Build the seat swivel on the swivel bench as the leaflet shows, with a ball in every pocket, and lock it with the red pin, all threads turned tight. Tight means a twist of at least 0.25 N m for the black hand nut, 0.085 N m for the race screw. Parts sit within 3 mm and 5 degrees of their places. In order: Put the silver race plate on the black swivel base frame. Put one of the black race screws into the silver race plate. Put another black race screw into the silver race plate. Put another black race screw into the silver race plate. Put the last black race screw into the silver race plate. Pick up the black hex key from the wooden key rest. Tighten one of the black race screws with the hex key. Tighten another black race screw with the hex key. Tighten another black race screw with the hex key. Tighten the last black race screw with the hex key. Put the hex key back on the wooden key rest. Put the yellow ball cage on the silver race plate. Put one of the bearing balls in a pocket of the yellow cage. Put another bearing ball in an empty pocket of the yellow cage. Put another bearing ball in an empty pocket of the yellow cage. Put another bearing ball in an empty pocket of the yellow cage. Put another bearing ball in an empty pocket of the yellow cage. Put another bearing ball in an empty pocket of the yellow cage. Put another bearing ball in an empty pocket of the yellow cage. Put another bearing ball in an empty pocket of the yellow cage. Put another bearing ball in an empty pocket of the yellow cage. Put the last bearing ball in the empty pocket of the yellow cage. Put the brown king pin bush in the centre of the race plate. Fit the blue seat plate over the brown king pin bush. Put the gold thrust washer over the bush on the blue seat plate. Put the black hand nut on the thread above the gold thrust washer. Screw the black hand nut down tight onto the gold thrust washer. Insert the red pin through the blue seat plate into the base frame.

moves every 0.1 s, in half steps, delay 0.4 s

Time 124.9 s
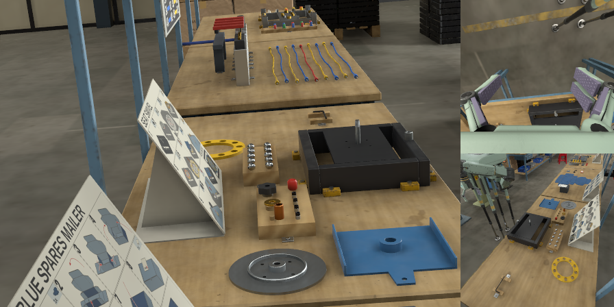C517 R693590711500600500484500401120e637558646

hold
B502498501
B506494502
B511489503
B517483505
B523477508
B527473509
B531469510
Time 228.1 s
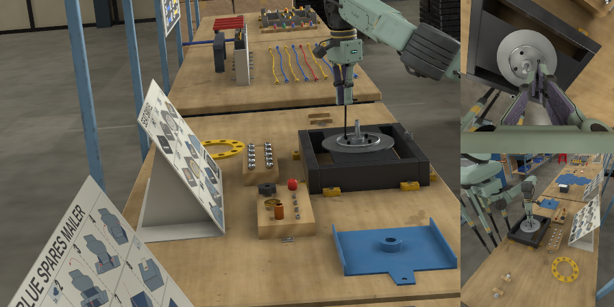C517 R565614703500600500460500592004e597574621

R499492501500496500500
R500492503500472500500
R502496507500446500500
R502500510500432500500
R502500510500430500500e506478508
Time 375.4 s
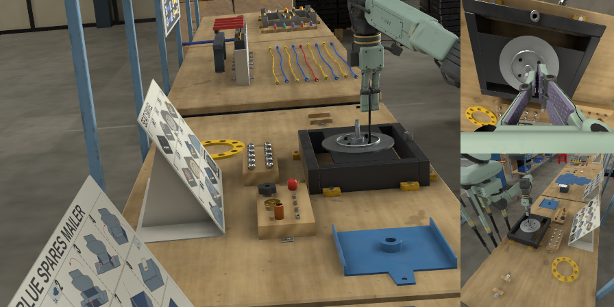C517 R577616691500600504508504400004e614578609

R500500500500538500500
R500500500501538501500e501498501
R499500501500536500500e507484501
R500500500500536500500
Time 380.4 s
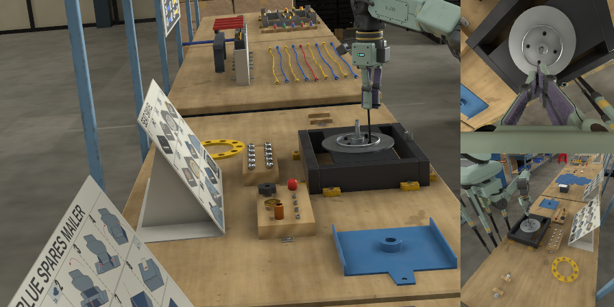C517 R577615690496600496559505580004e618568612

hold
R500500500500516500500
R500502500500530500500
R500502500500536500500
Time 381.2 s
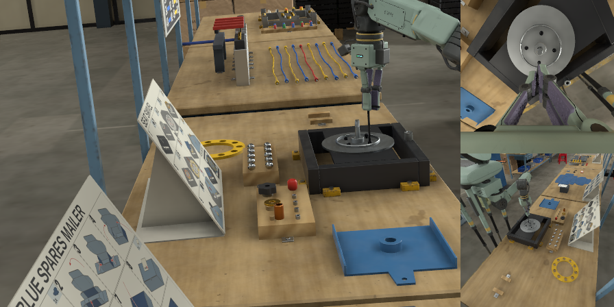C517 R577616690495600497573506568004e615573611

R500502500500538500500e513490498
R500502500500536500500
R499502499500536500500e503504497
R499502499500538500500e510496498
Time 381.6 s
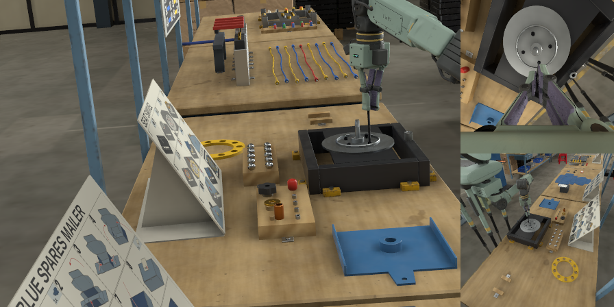C517 R577616690495600498589505545004e613576610

R500502500500538500500
R500502500500536500500e496512499
R500502500500536500500e504500498
R500502500500536500500e510494498
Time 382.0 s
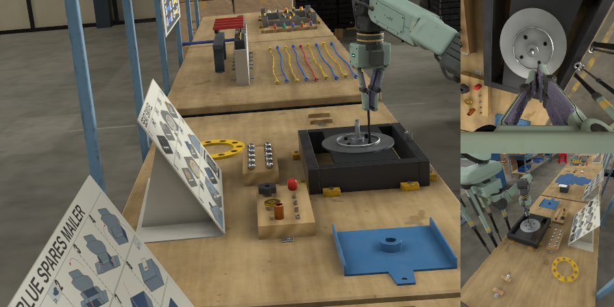C517 R577616690494600500599506515004e615576610

R500502500500536500500
R500502500500538500500e494512500
R499502501500538500500e500502500
R500502500500536500500e507496498
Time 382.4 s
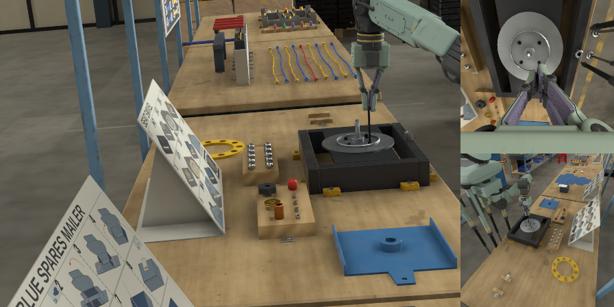C517 R577616690494600501599506492004e615577609

R500502500500536500500
R500502500500538500500e499506499
R499502501499538499500e508486500
R499502501500536500500
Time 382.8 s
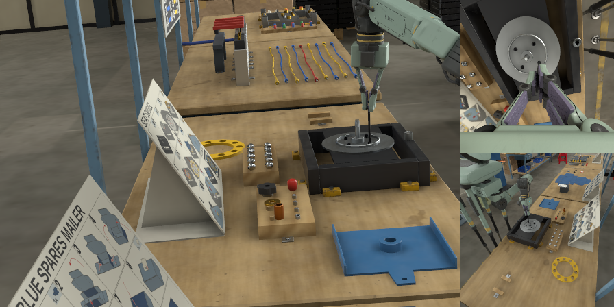C517 R577616690495600503593506464004e615578609

R500502500500536500500e496510499
R499502499501538499500e501504499
R500502500501536499500e506496500
R500502500500536500500
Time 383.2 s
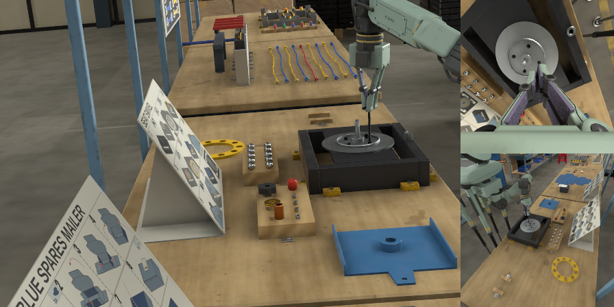C517 R577616690496600504580505440004e615578609

R500502500499536501500e492510500
R499502501500538500500e499498501
R499502501500536500500e504490501
R500500500500536500500
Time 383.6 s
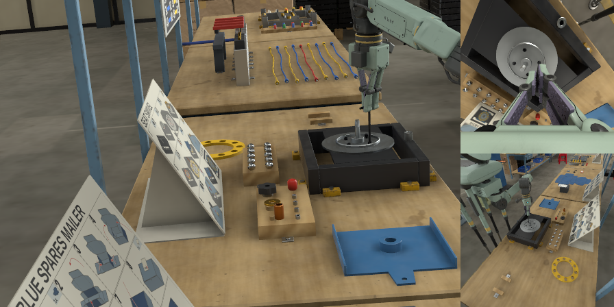C517 R577616690497600505560506420004e615579609

R500500500500538500500e492512500
R500500500500538500500e499500501
R500500500500536500500e504490501
R500500500500536500500
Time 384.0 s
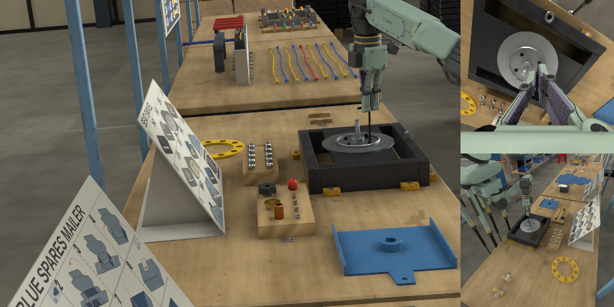C517 R577616690499600505536505407004e615579609

R500500500500534500500e499498501
R500500500500492500500e504494501
hold
hold
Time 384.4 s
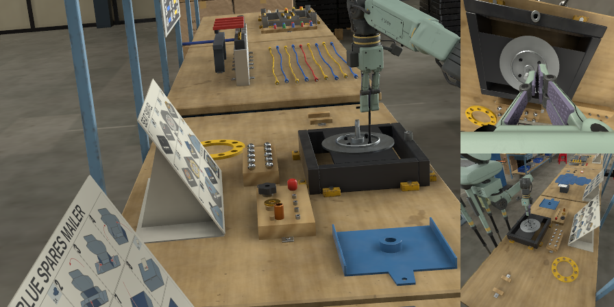C517 R577616690501600506508505401004e614580609

hold
hold
R500500500500508500500
R500500500500516500500
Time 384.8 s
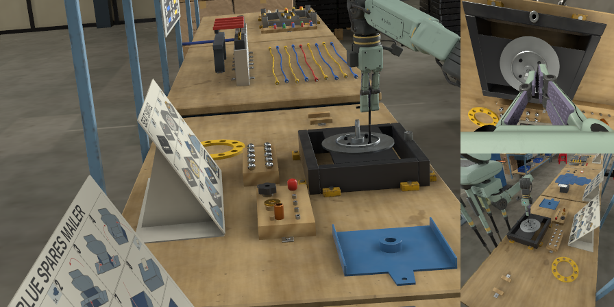C517 R577616690500600505512505401004e615579609

R500500500500518500500e497502500
R500500500500518500500e504490501
R500500500500518500500e507488501
R500500500500498500500e500500500
Re496508499
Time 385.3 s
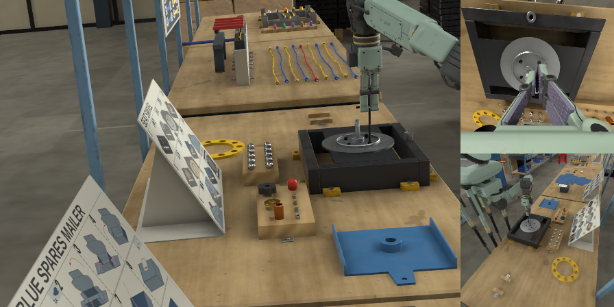C517 R577616690501600505503505400004e614580609

hold
hold
hold
R500500500500496500500
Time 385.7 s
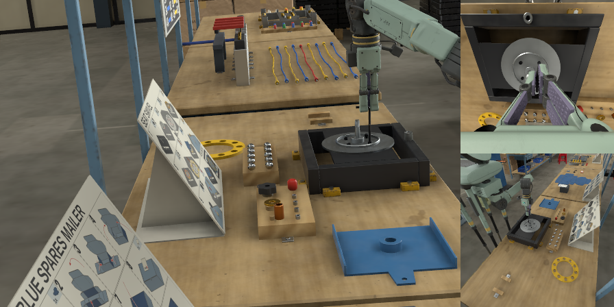C517 R577616690501600505501505400004e614579609

R500498500500492500500
R500496500500492500500
R500496500
hold
hold
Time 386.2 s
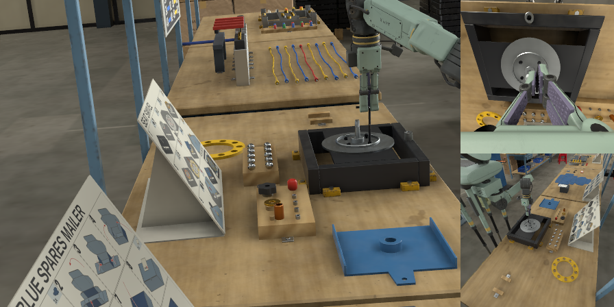C517 R577616691501600505504505400004e614579609

R500490500
R501484501500492500500
R500488503500454500500
R500496506500414500500e544438507
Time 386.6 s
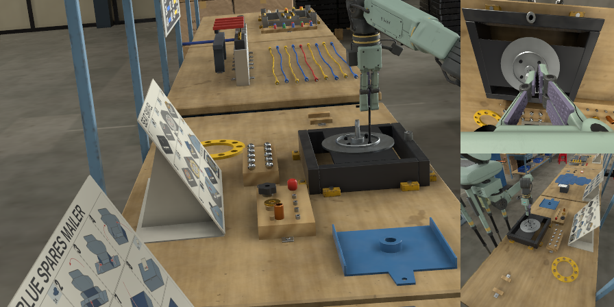C517 R577615690501600505505505400004e615578609

R500498508500394500500e532450510
R501500514500388500500e502480507
R500500518500388500500e481496510
R500500521500390500500e474496511
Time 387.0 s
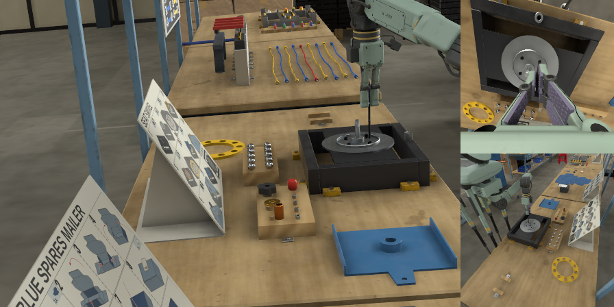C517 R577613691499600505547505412004e619571610

R501500523500390500500e470496516
R501500525500388500500e467492519
R500500524500390500500e466492520
R500500524500390500500e464494522
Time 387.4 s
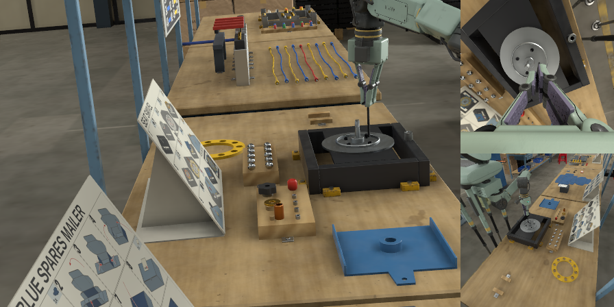C517 R577613695496600502594505466004e617568613

R501500525500388500500e463496523
R501500523500388500500e466496523
R501500520500390500500e469498520
R501500517500388500500e476496518
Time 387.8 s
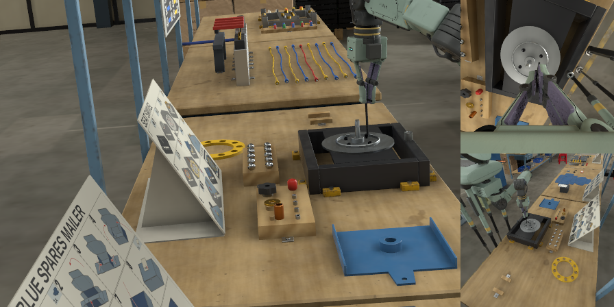C517 R577613700495600498588505546004e609566617

R499500513500388500500e480500514
R499500507500390500500e491496510
R500500503500388500500e499494504
R501500501500390500500e499500501
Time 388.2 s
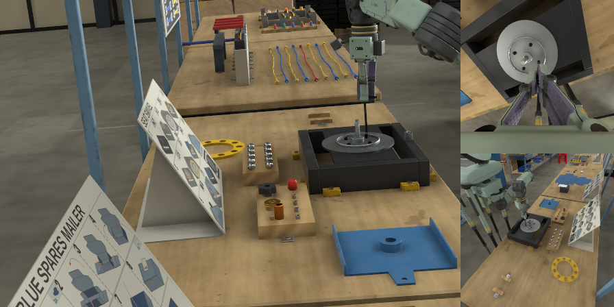C517 R577613705498600495524505597004e603565622

R501500501500390500500e493510499
R500500500500390500500e504500498
R499500501500388500500e513490498
R500498500500394500500e527474500
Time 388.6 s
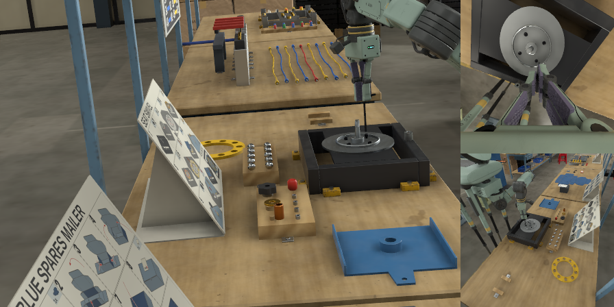C517 R577613706502600495445505583004e602564623

R500500500500436500500
R500500500500478500500
hold
hold
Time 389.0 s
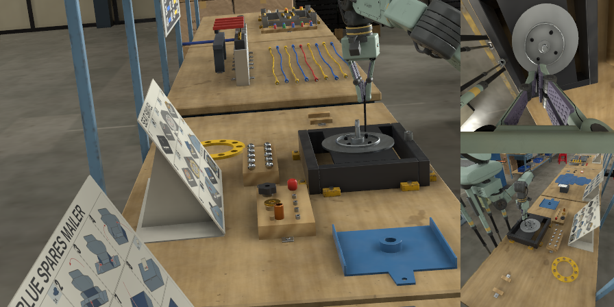C517 R577613706505600499401505516004e604562622

hold
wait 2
R500500492
R499502483497500500500
hold
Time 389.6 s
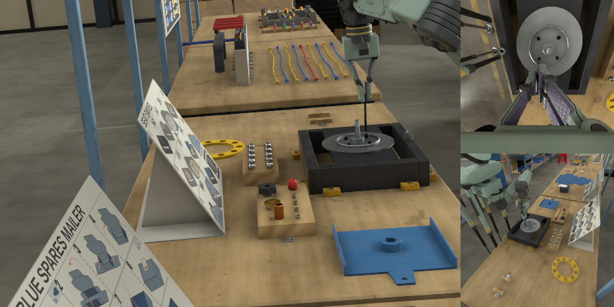C517 R577613706505600499400505507004e606561622

R500500497
hold
hold
hold
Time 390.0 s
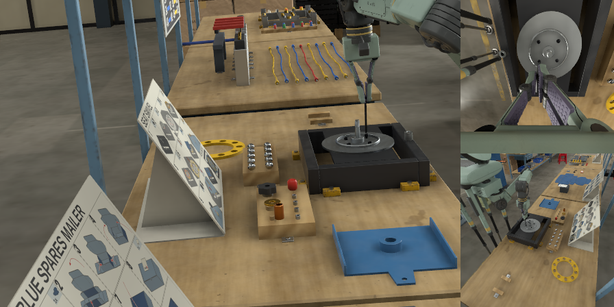C517 R577613704505600498400505506004e607561621

R500502500
R500504500
R500504500
R500504500
R500504500
R500504500
